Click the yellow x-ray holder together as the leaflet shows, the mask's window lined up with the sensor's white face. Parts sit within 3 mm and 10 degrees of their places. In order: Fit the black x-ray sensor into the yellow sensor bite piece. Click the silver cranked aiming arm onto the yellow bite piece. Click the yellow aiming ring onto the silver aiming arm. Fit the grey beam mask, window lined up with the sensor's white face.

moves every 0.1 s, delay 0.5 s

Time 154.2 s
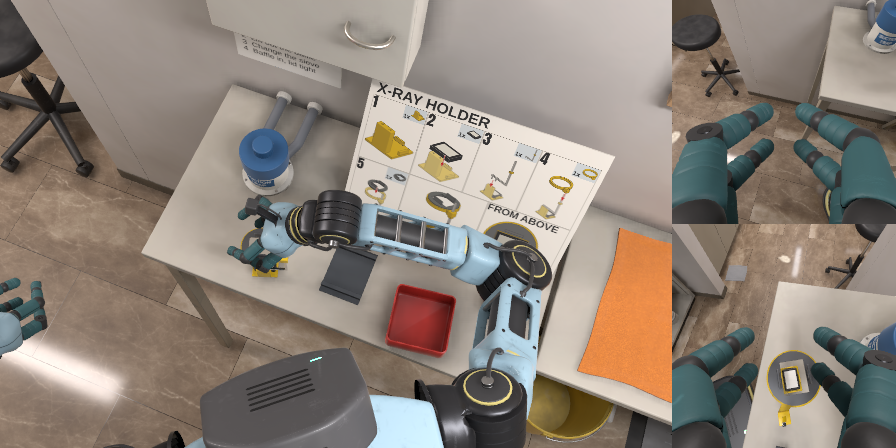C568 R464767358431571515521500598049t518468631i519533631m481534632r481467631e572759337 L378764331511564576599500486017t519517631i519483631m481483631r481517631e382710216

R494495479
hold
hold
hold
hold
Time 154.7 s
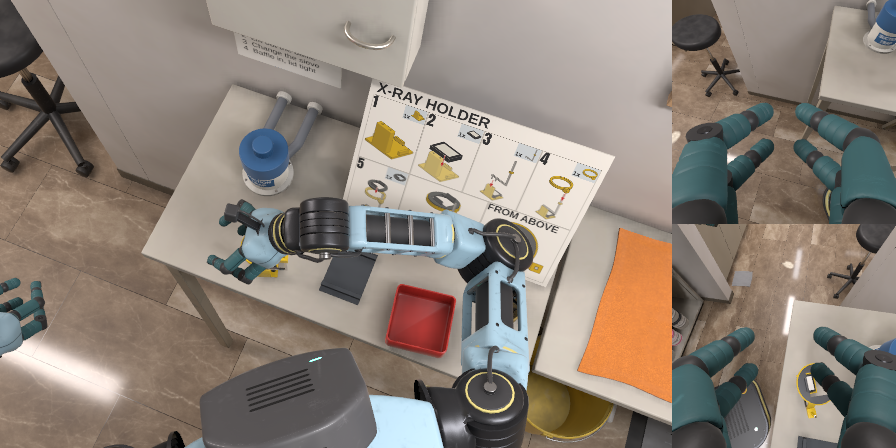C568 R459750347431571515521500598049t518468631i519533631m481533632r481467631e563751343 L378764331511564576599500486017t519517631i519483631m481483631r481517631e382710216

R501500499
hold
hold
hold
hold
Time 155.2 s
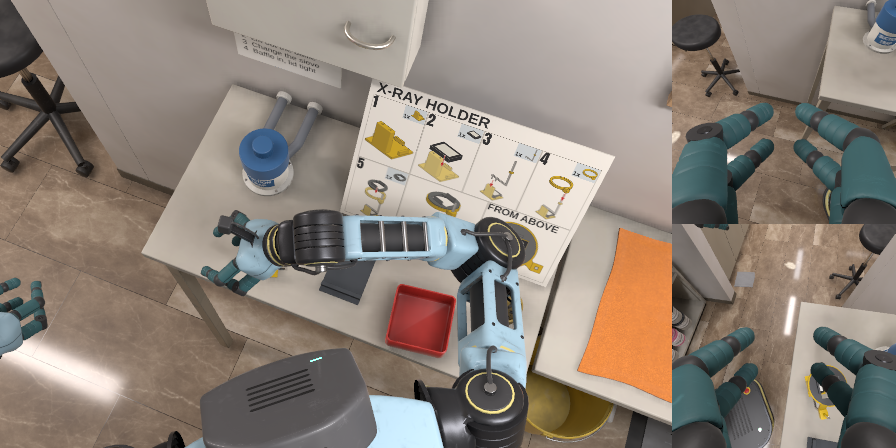C568 R458749343431571515521500598049t518468631i519533631m481533632r481467631e560751344 L378764331511564576599500486017t519517631i519483631m481483631r481517631e382710216

hold
hold
hold
hold
hold
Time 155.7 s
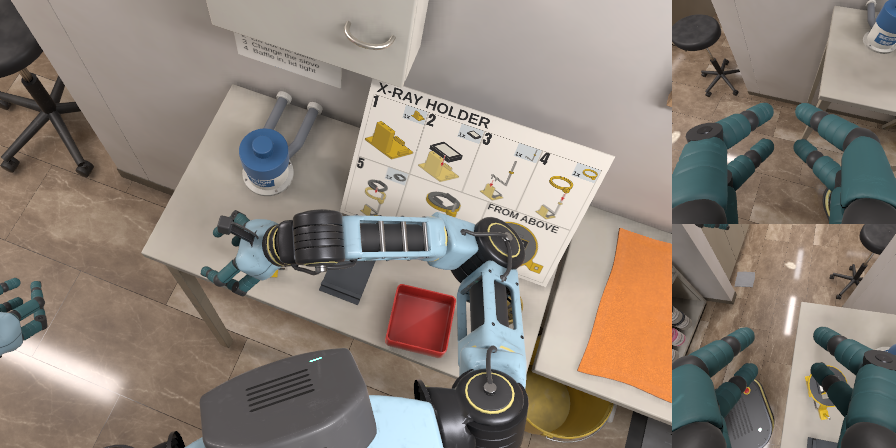C568 R458749343431571515521500598049t518468631i519533631m481533632r481467631e560751344 L378764331511564576599500486017t519517631i519483631m481483631r481517631e382710216

done
